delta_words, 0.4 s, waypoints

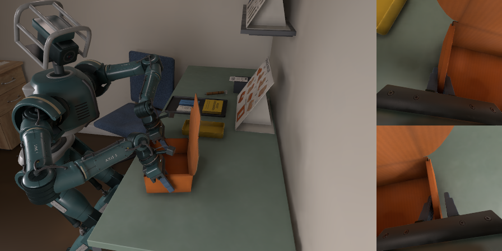R -64 689 771, 49 87 -4, 6 -8 -99, 26. L -89 694 1015, 42 91 2, 5 0 -100, 9. Base. Camera 1506, 0 50 87, 100 0 0

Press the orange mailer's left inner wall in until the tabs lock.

R left 2 down 4 away 4 tipaway 5 cw 1 tipleft 4 L left 1 tipaway 0 close 2 B500500500
